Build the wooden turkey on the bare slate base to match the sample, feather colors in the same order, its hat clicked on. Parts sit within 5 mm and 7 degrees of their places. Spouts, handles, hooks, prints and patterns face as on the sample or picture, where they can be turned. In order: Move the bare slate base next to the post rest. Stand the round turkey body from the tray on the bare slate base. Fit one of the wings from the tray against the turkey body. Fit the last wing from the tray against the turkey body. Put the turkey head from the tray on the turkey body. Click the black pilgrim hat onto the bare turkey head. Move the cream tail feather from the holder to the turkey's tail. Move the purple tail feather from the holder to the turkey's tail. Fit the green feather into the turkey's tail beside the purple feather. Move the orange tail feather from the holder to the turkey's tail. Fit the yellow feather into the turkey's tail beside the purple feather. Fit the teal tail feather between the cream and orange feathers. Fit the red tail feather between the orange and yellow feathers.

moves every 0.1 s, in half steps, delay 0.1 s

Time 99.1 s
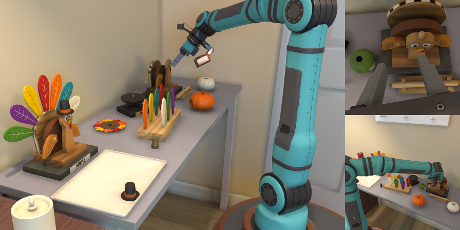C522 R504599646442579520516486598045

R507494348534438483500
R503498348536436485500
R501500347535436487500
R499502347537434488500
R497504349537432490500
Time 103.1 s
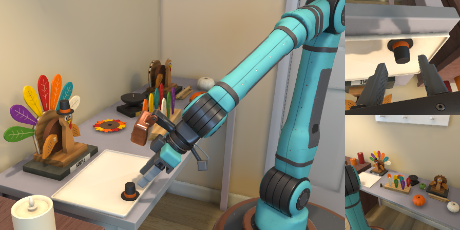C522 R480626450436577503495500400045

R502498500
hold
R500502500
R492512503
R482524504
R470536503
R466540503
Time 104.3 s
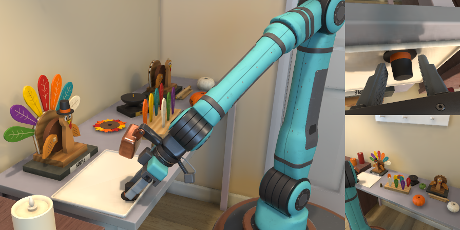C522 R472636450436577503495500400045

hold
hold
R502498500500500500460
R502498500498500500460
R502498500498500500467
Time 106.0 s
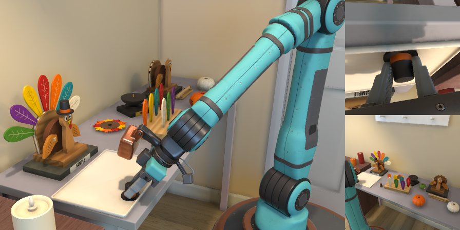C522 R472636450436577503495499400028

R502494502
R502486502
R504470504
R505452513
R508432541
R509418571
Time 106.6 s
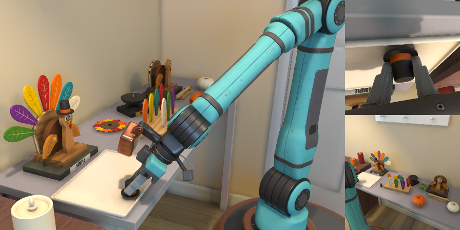C522 R472632451436577503495499400028

R512416602
R516422620500502502500
R517430632500508504500
R517436638497516506500
R516442644495526508500
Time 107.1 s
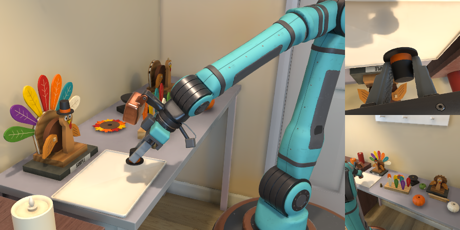C522 R474618469436576502495499400028

R516446646493534509500
R516450648493540511500
R515450650491544513500
R515452650490546515500
R515454650490546515500
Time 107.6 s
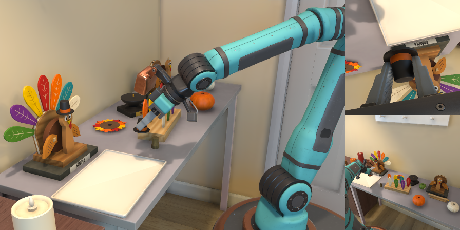C522 R477608498433573512474492404028

R517458650491546513500
R517460652493544513500
R517462652493542511500
R517462652495540510500
R519464653495538506500
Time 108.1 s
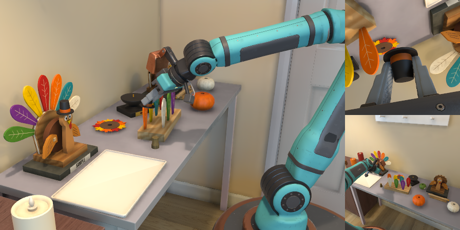C522 R480599530433568529446482418028

R519466653498534502500
R521468653500532498500
R519470653500528496500
R521470653503526492500
R521474655503522488500
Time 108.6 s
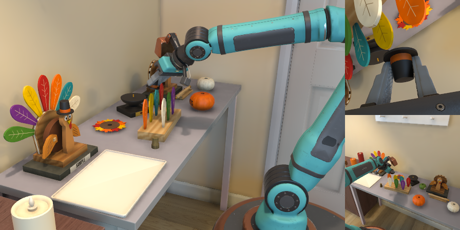C522 R483594557439568540432480430028

R521474655503518486500
R521476653504516484500
R521478653506512482500
R521478653506510480500
R521480653506508480500
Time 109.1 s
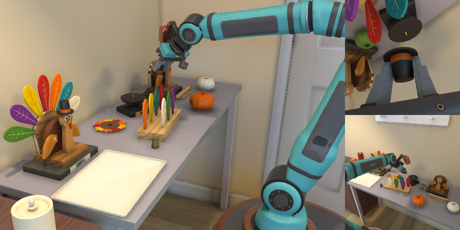C522 R487589587450573547422487438028

R519482653506506480500
R519484653506504484500
R519484653503502488500
R519488653503502492500
R517488652
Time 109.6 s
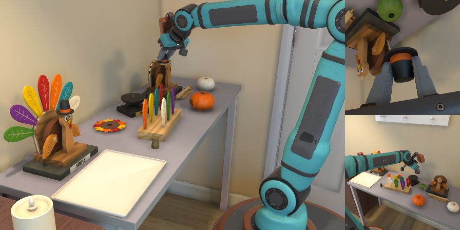C522 R491585619461577551420498441028

R517492652
R517496652
R517504650
R516512644
R513524618
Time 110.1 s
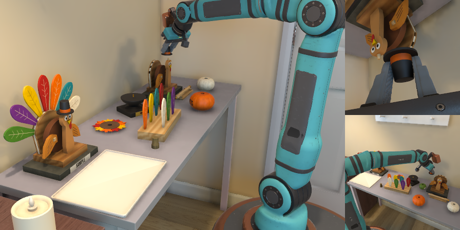C522 R495585649462577551419500441028

R510534587
R507532549
R504522520
R502512504
R502504498
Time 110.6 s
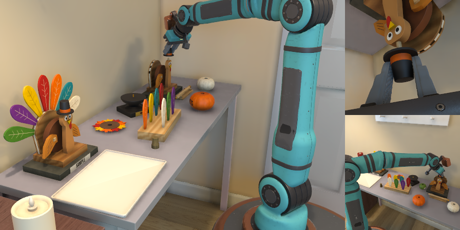C522 R496591663462577552419500441028

hold
hold
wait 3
R501496494
hold
hold
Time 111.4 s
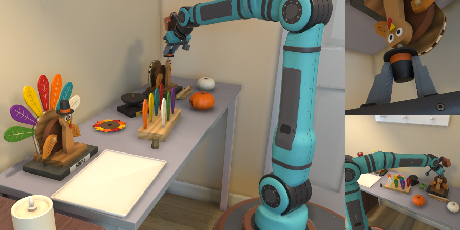C522 R496591663462577552419500441028

hold
hold
R500500496
R502504496
R502508496502500502500
R502510498
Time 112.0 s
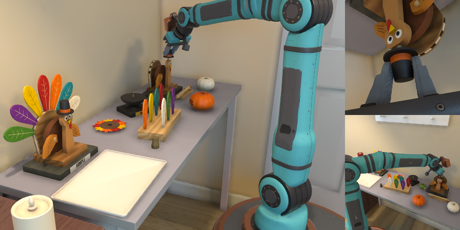C522 R496592663462577552419500441028

R500510498
R500510498
R500512498
R502512498
R500514498
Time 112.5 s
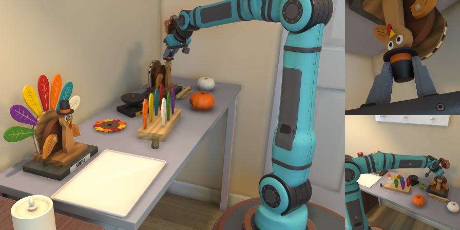C522 R496594663461576552419500441028

R500512498
R500510498
hold
hold
hold
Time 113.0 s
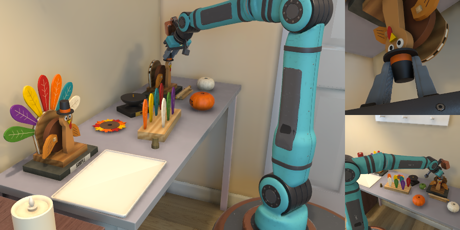C522 R496596663461575553419499441028

hold
hold
R500500498
R502494498500500500500
R502492498
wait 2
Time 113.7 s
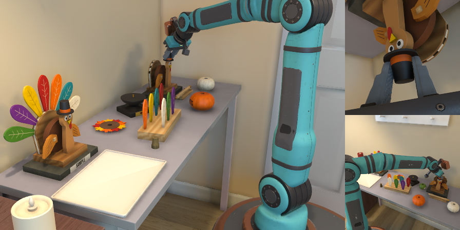C522 R496596663461576553419499441028

hold
hold
hold
R500500498
R500502498500500500515
hold
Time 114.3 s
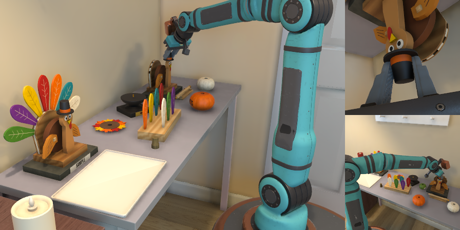C522 R496596663461576553419499441038

hold
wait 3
R505492492
R509484487
R516468475502498498500
R524456460505494492479
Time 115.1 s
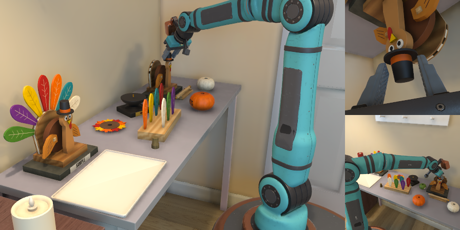C522 R496595662461576553419499441043

R529444432514480479500
R532440403524468464500
R528446378531456451500
R521458363536452443500
R512472358536448439500
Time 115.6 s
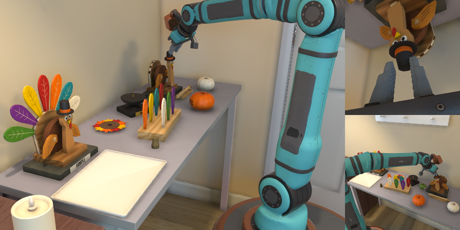C522 R502585646466576556433522430022

R506482356534448437500
R500490353530448437500
R496498353529450434500
R494504353527452434500
R490508352527452432500
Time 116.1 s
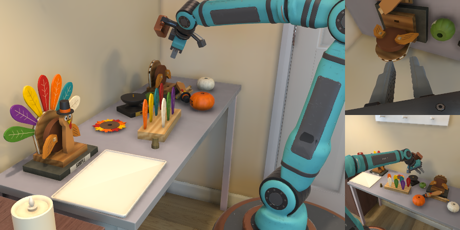C522 R502583618478574564478560423022

R488512354525454432500
R486516354521454432500
R484520356519456432500
R484522356517458431500
R482526356517462431500
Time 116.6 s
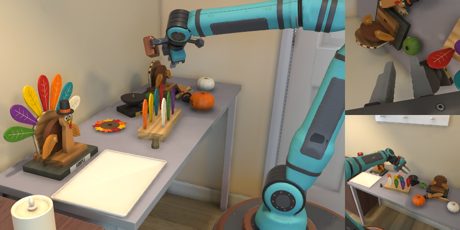C522 R499585590491570571532570435022

R482530358515464431500
R480534357513466429500
R478540359511466427500
R477546361509468425500
R477552365509470425500
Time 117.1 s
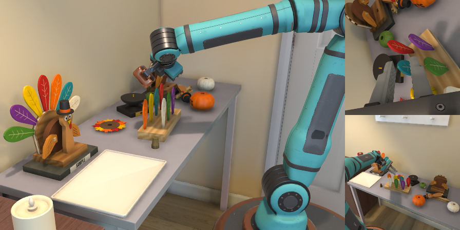C522 R495592562504563578575549456022

R480560379508474422500
R484568398507478424500
R492566441506484436500
R498560482503488452500
R505542509501494470500
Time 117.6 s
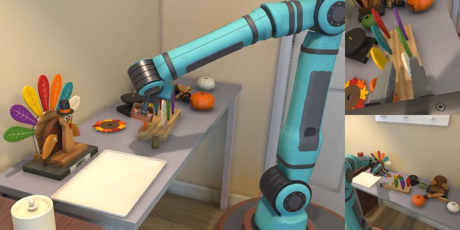C522 R491604542519552583596509473022

R506526517
R505512513
R503504506
hold
hold
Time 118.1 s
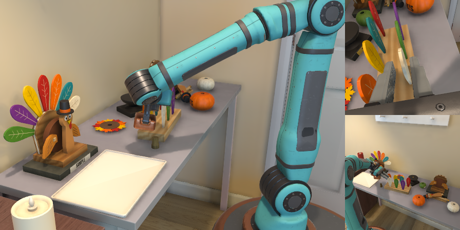C522 R492608544523550584597500474022

hold
hold
hold
R502498504
hold
hold
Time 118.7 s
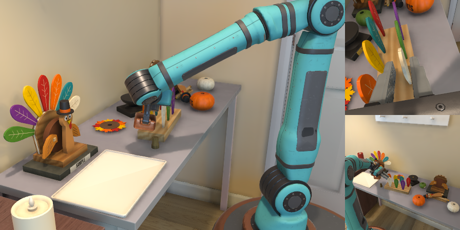C522 R492608544523550584597500474022

hold
hold
hold
hold
hold
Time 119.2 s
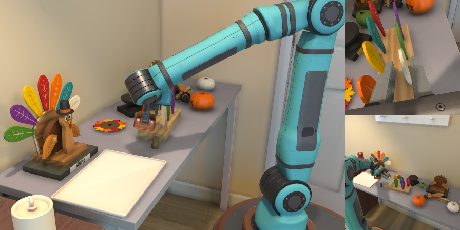C522 R492608545523550584597500474022

hold
hold
hold
hold
hold
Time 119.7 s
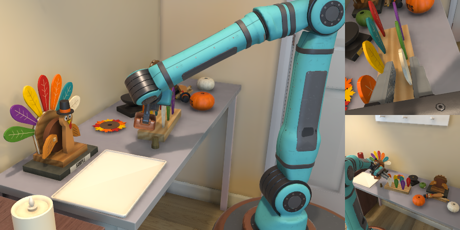C522 R492608545523550584597500474022

hold
R505504509
R508510517
R511516527
R511518531
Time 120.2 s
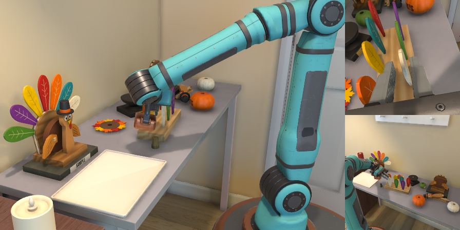C522 R492609546523550584597500474022

R509516529
R508512521
R505506513
hold
hold
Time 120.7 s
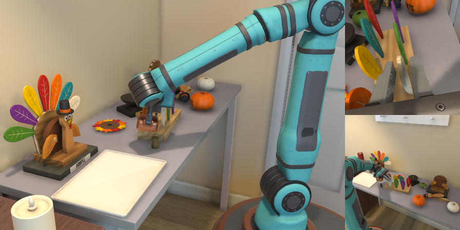C522 R494612550523550584597500474022

hold
R502498500500500502478
hold
hold
hold
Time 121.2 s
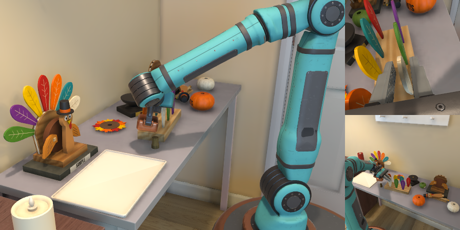C522 R494612551522550584597500474022

hold
hold
hold
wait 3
R502492500
R502486500
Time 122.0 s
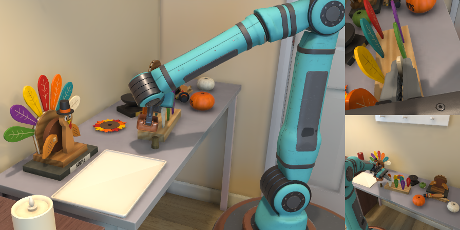C522 R494612551522550584597500474004

R502472500
R504460500498500498500
R504442502493498493500
R505430509483496484500
R506416521470494475500
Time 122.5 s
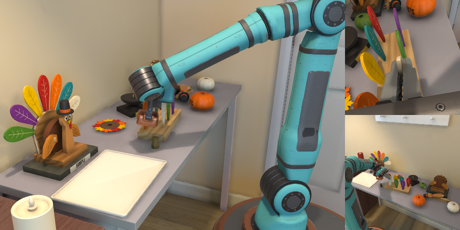C522 R494607551522551583597499474004

R506408537457492468500
R508406559447490467500
R509410577443490470500
R509418595444490476500
R507426609445492485500
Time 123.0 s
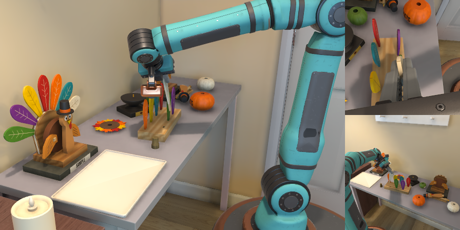C522 R495591558530567568595474483004

R506436619450496493500
R504444627454500499500
R503452631459504506500
R503458633463506510500
R503466635467510513500
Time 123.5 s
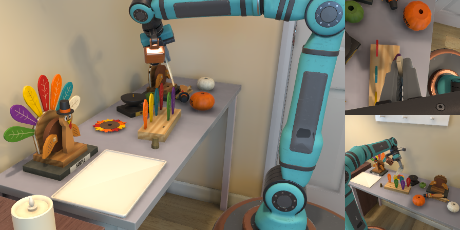C522 R496578581532585541594466497004

R503472637470512515500
R500478639472514517500
R500482641476516520500
R500484641478516520500
R500488641478518520500
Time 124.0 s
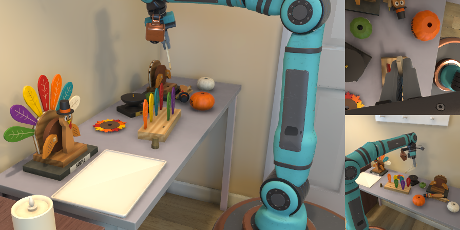C522 R495573608525595519597475496004

R500492641480520520500
R500496641480522520500
R500500641482522520500
R500504641482522518500
R500508641482522518500
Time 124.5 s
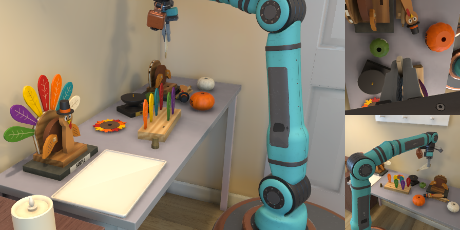C522 R495572636513599501598487485004

R500512641482522516500
R500516641484522517500
R500520641485520515500
R500524639487518513500
R502530639487516511500
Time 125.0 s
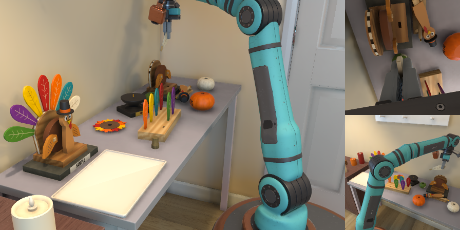C522 R495575665501599488596496472004

R503538637489514509500
R505546635491512507500
R505558629495508506500
R510570624
R510588607500502502500
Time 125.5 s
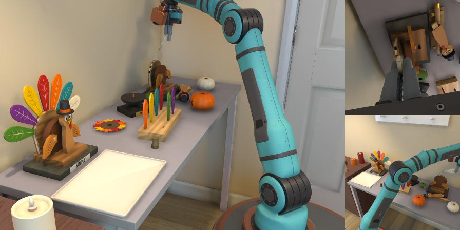C522 R495583692493598480593499463004

R514600588
R512600557
R511586527
R506556505
R503530492
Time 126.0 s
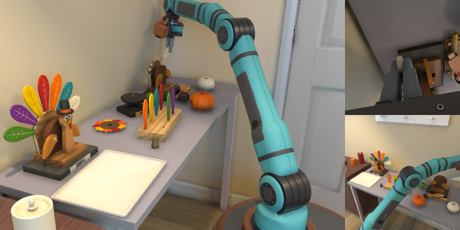C522 R497601709492598480592500462004

R499510490
hold
hold
hold
hold
hold
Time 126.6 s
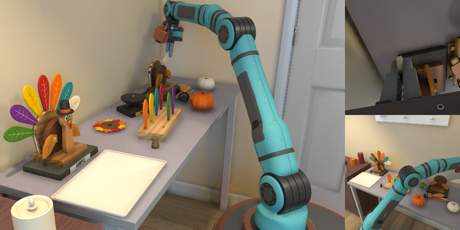C522 R497606708492598480592500462004

R502496496
R501494494
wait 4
R501498494
R499498490
R497500488
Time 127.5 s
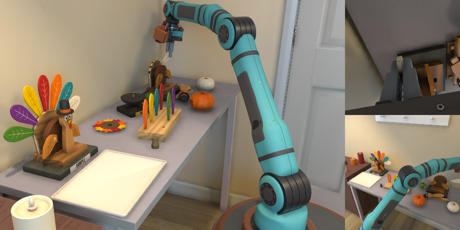C522 R497606707492598480592500462004

R495500485
R495502485
R495502485
R494502481
R492506475
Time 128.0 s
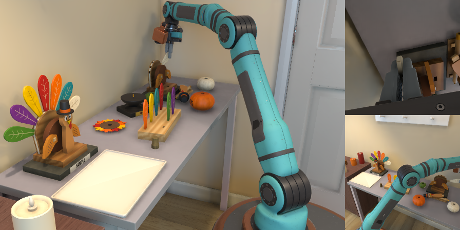C522 R496606705492598480592500462004

R489508471
R489508469
R492506477
hold
hold
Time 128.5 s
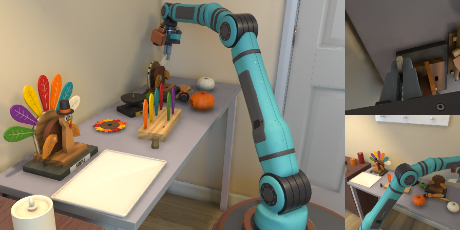C522 R494608701492598480592500462004

hold
R496494498505494507500
R492490495507490509500
R495490493502494498500
R497490492495502485500
R499494492497500494500
